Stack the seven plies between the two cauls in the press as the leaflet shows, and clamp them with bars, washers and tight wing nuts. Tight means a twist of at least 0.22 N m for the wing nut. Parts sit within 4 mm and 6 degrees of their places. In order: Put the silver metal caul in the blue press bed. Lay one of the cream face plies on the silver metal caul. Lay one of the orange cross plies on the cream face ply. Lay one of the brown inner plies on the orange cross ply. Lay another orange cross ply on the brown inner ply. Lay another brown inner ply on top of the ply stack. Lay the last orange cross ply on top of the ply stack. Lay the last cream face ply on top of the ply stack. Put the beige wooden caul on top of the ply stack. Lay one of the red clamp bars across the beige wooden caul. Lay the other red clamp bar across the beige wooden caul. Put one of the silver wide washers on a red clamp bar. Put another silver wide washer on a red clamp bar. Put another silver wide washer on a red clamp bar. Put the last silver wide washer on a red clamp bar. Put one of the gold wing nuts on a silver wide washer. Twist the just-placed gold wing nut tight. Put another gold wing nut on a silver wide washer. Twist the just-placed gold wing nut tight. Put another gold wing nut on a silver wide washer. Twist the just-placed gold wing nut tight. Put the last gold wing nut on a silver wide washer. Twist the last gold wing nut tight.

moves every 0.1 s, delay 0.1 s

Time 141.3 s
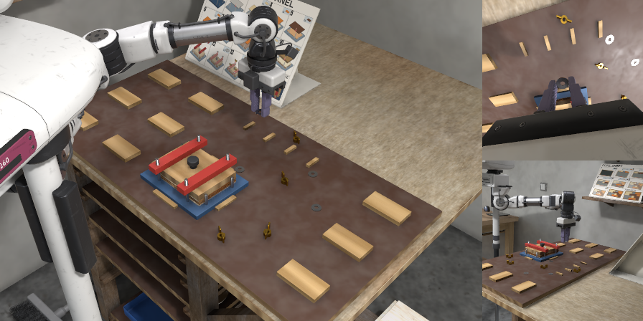C539 R512700544500600501571500430024e423657539

R445501492e447506502
R446499492e446495498
R450503492e448489494
R457504493499500500500e455490492
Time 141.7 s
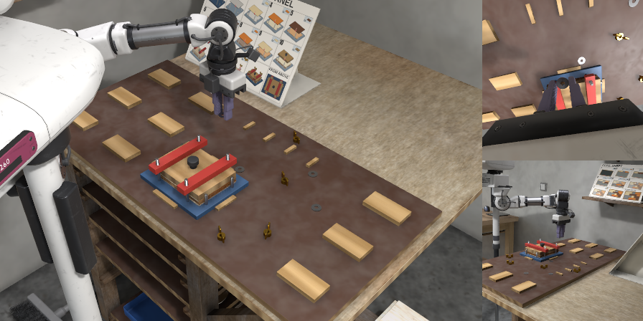C539 R489700541500600501571500430024e400658540

R472510496
R487512498
R497510500
hold
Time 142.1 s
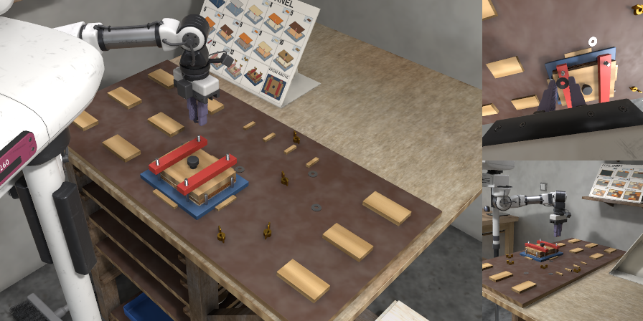C539 R476704539500600500571500430024e386657538

R500500500
hold
R500501500
R500507499
R500514499
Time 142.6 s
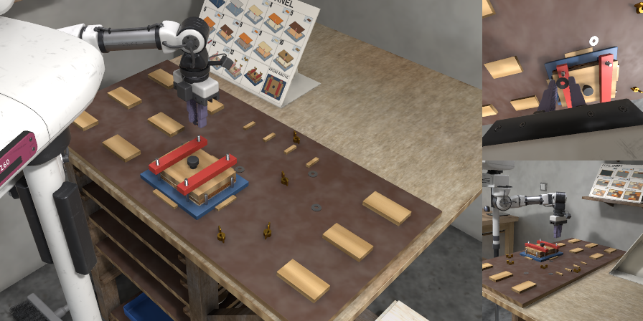C539 R476704539500600500571500430024e387658538

R500518499
R500519499501500500500
R499516499
R499512499
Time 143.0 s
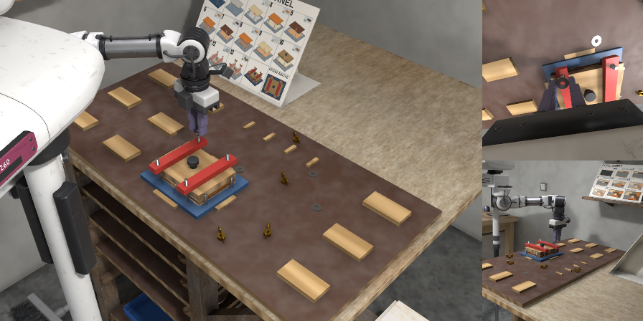C539 R476712538500600501571501430024e386662538

R500511500
R500512500
R500509499500500500507
hold
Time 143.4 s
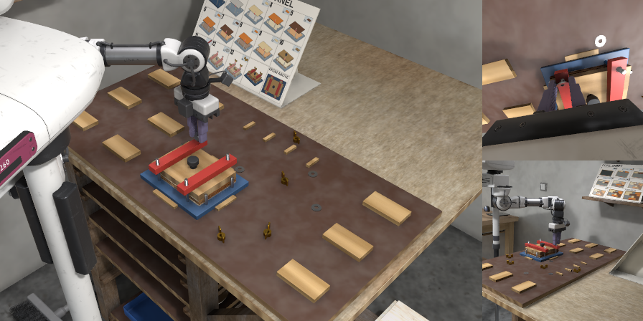C539 R476716538500600501571501430021e386664538

hold
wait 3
R501500501
hold
R502500502
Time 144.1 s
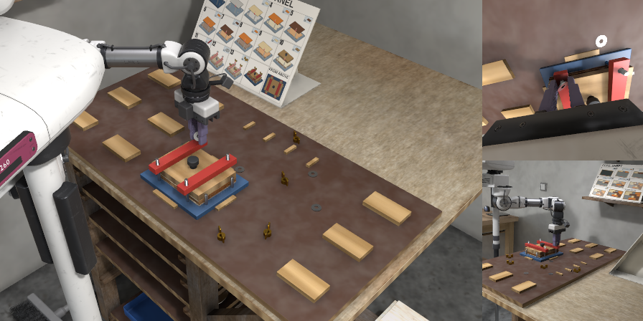C539 R476717538500600501571501430021e386664538

hold
R502499502
hold
R501500501
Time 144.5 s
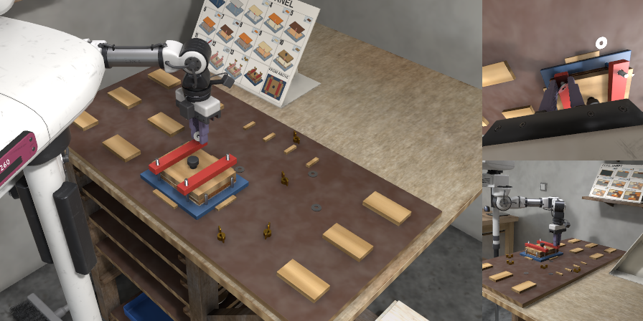C539 R477716539500600501571501430021e387664538

hold
hold
hold
R500500500500500500511
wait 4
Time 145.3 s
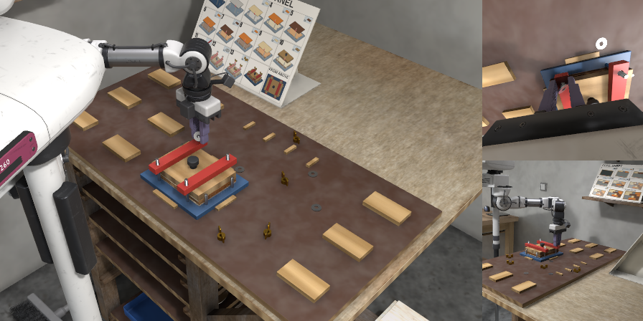C539 R477717539500600501571501430032e387664538

hold
R500499500500503500500
R500498500500509500500
R500497500500517500500
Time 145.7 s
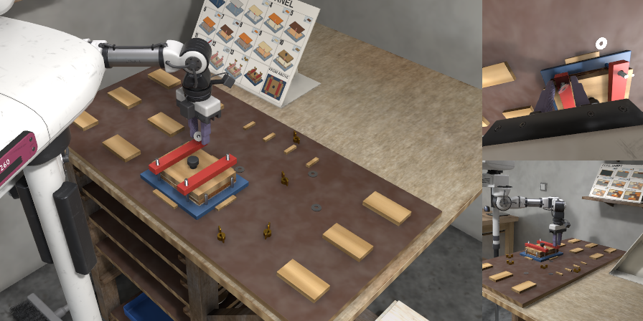C539 R477716539500600501569501427032e387664538

R499496499500524500500
R499495499500527500500e498497500
R499494499500528500500e498496499
R499494500500529500500e499498500
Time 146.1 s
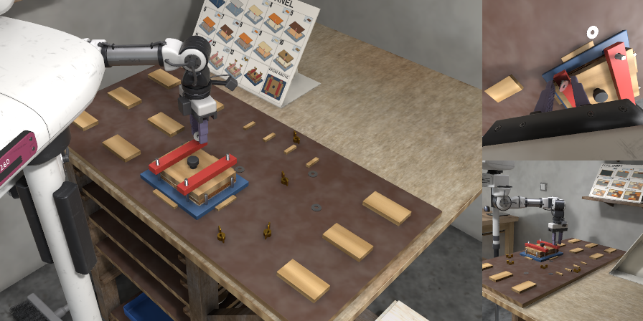C539 R477714539500600501540501408032e386663538

R499495499499529500500e499501499
R500494500500526500500e499498500
R499497499500520500500e500502500
R500496500500513500500
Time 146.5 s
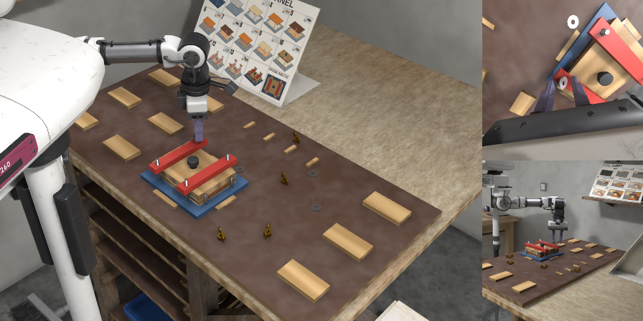C539 R477712539501600501502501400032e386663538

R500501499500506500500
R500501500
hold
hold
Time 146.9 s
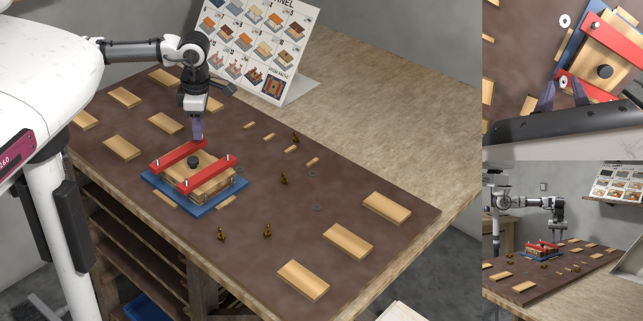C539 R476712539501600501493501400032e386664538

R500498504
R501498508
R501497510
R501498510
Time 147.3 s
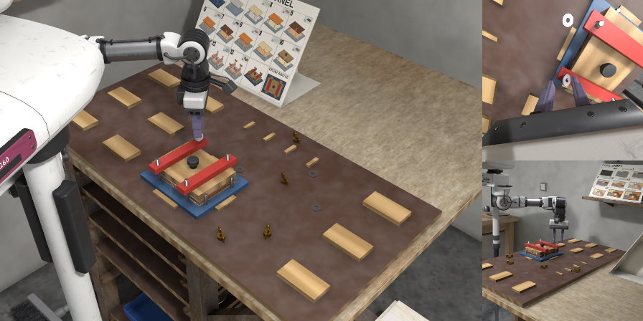C539 R477711541501600501494501400032e387663538

R500499508
R500501506
R500502504
R500502503
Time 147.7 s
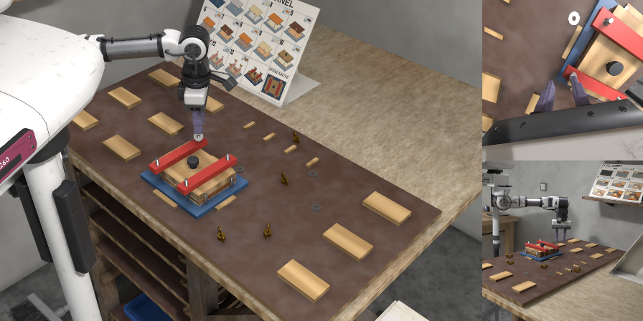C539 R477711544501600501494501400032e387664538

R500502502
R500502502
R501502502
R501501502
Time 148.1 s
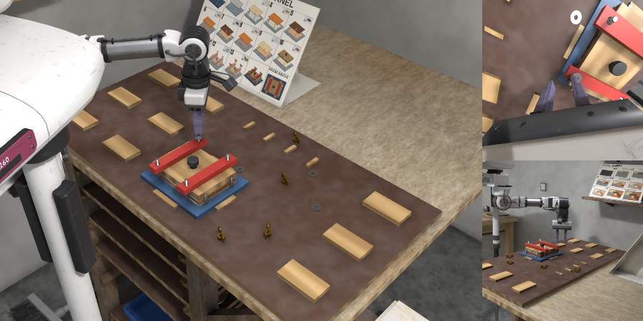C539 R477712545501600501494501400032e387664538

hold
hold
hold
R500493500
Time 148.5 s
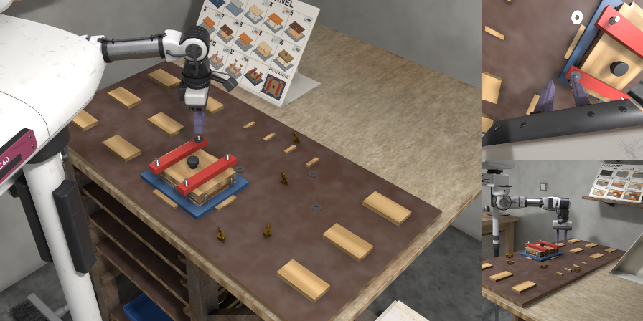C539 R477712545501600501494501400032e387664538

R501487499500499500510e501491500
R507484496500496500500e506487501
R515487491500491500500
R526496484499485500500
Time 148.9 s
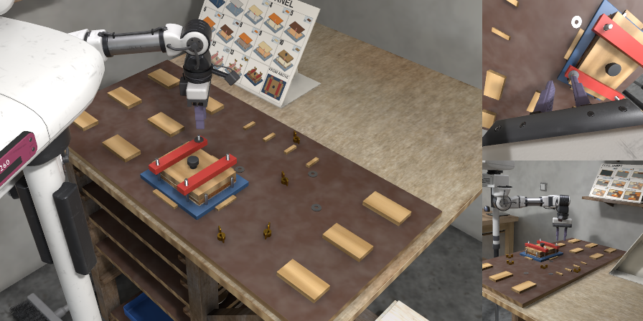C539 R479707544501600501498501400040e388661538

R535507478499479501500
R540512475500476501500e541500505
R541513475500476500500e541499502
R533517480500480500500
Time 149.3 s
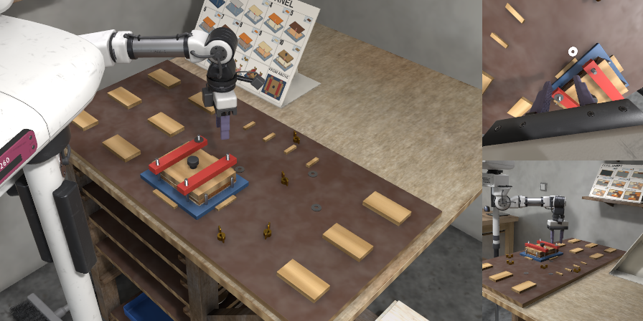C539 R496710534500600500532500405042e406660540

R523521486500486500500
R512524493500493500500
R504527497
R500524499
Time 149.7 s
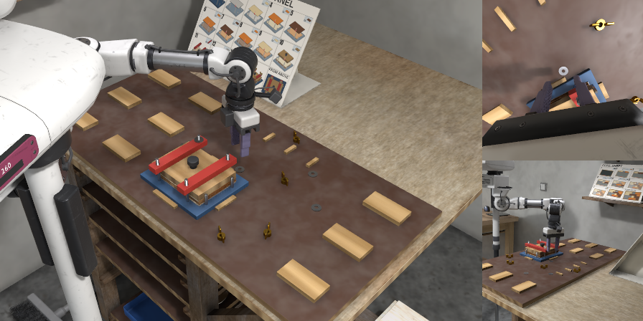C539 R502719530499600500544500410042e413663540

R500518500500500499500
R500510500
hold
hold
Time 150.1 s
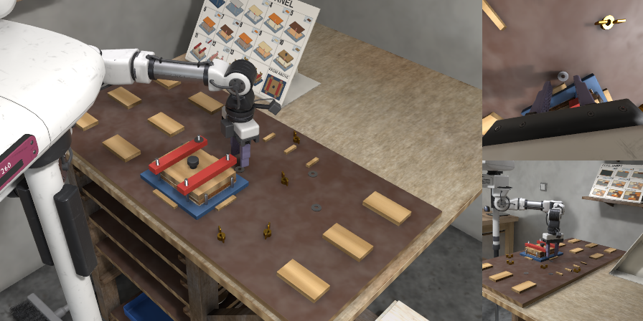C539 R502725530500600500544500410042e412668541

R500504499500500500492e499497500
R500509499e499500500
R500514499
R500516499
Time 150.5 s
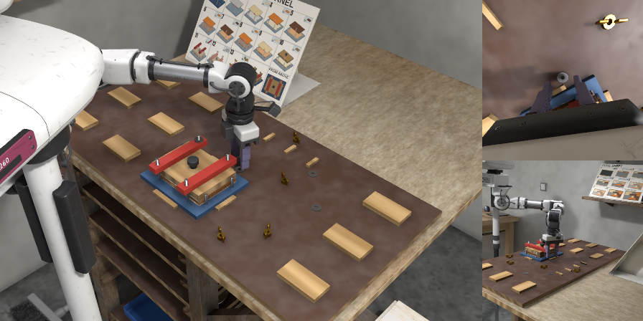C539 R502729529500600500544500410042e413669540

R500513500
R500511500
R500506500
R500502500
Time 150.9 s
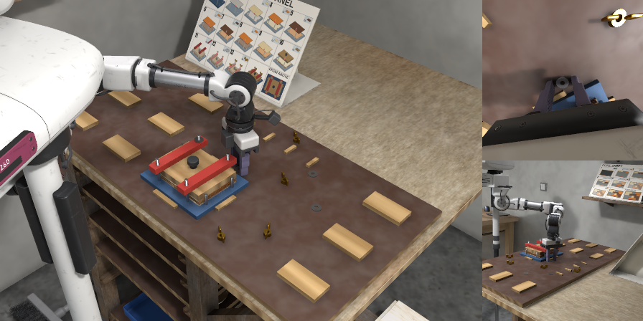C539 R502733529500600500544500410034e413671540

hold
R500501500500500500485
hold
hold
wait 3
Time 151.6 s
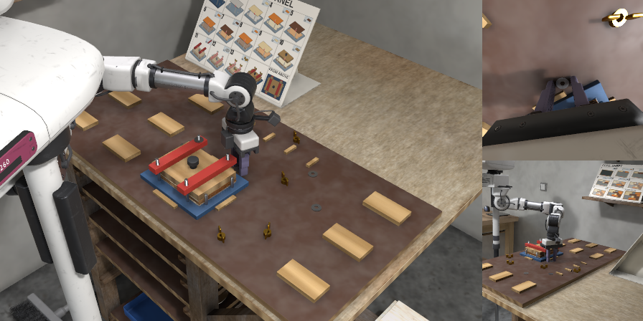C539 R502733529500600500544500410023e412671540

hold
hold
hold
hold
R500494500
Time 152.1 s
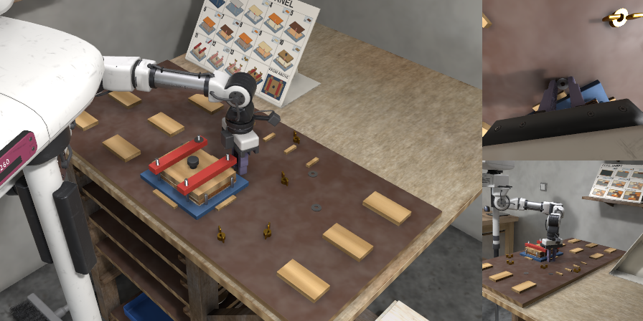C539 R502733529500600500544500410022e413671540

R500484500
R500470500
R500458500e501478501
R500451500e500471500
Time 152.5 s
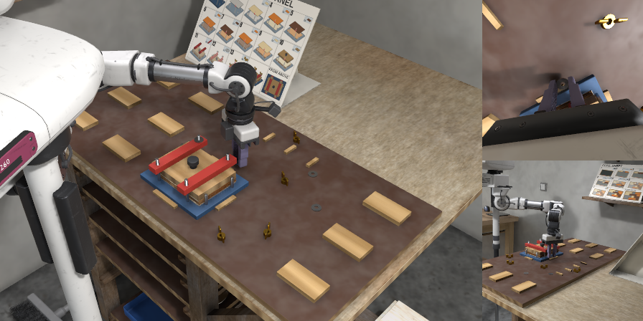C539 R502722529500600500544500410022e412666541

R498449498
R495453493
R491461489
R486479483
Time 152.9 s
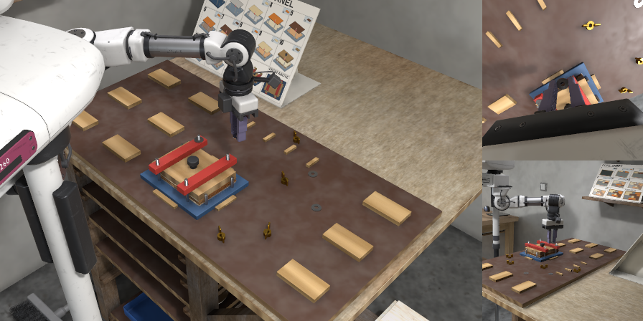C539 R500702527500600500544500410022e411656540

R483495480e487495500
R487507484
R494511492
R498509497
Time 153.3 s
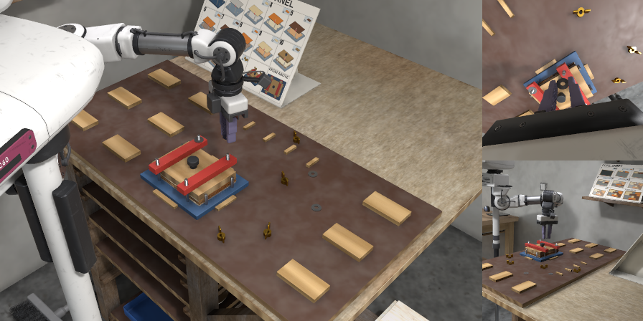C539 R495703520500600500544500410022e408656540

hold
hold
hold
R501506501
R501513501
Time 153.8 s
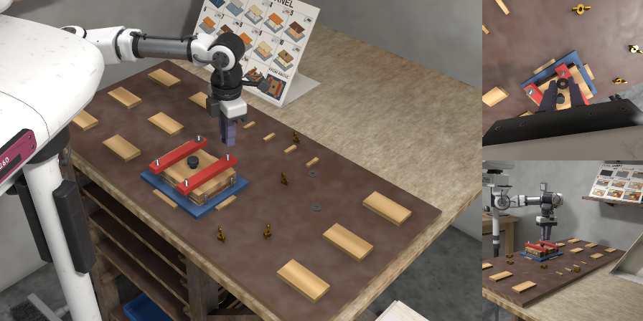C539 R495704520500600500544500410022e407656540

R501518500
R501518499500500499500
R500515500
R500510500
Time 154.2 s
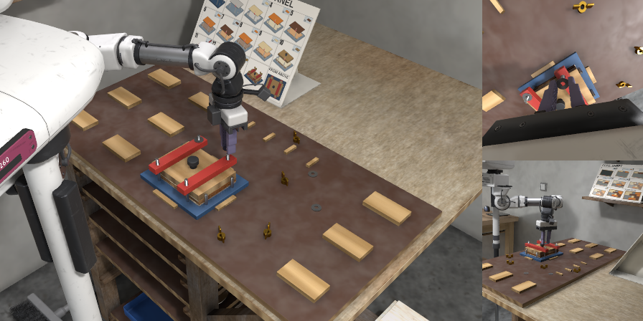C539 R495711520501600500544500410022e407661541

R500507500
R500507500
R500509500
R500510500e500502500
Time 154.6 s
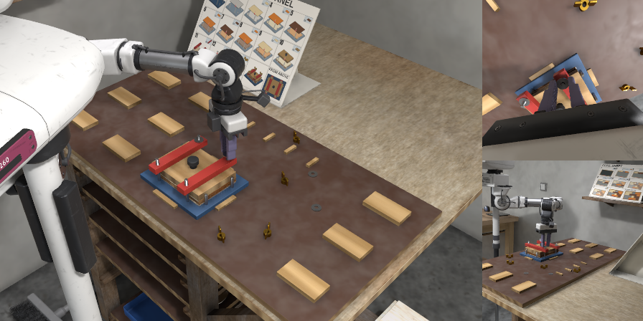C539 R495714520501600500544500410022e407663541

R500507500e499498500
R500502500e499497500
hold
hold
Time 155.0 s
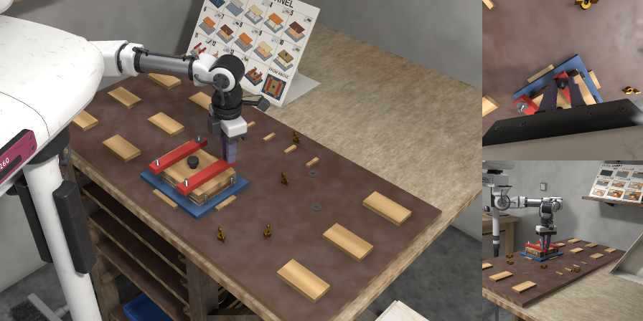C539 R495717520501600500544500410022e407662541

R500500500500500500510
hold
hold
hold
hold
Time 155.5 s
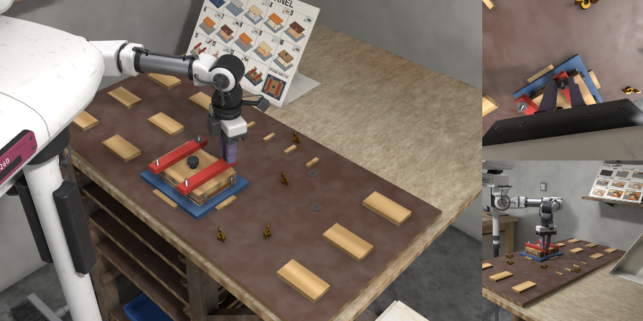C539 R495717520501600500544500410032e407662541

hold
R500499500
R501494500
R503488500500498500510
R513485501500493500500
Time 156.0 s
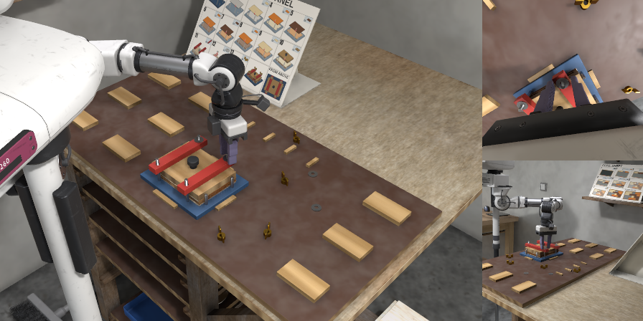C539 R495716520501600500544500410032e407662541

R525487503500488500500
R538495504500482501500
R547502504500478501500
R551507504501476500500e548499492
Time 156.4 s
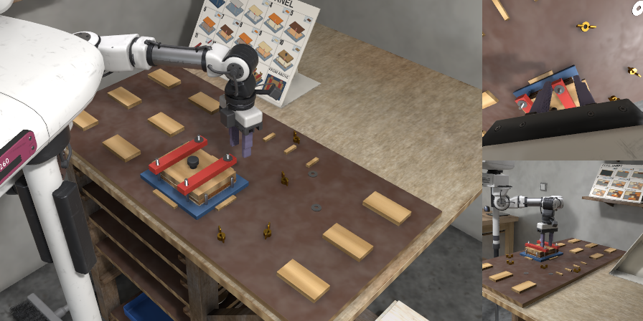C539 R505711521500600500558500419042e417660540

R551508505501476500500e548498489
R552507506501476500500
R551508505500476500500
R550509505501476499500
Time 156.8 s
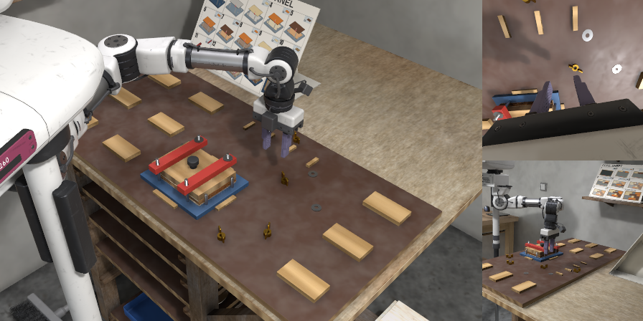C539 R526713523499600500583501444042e437660536

R546511505501478499500e542504480
R535516503501483499500e531505483
R523521502501489499500
R511521502500494499500
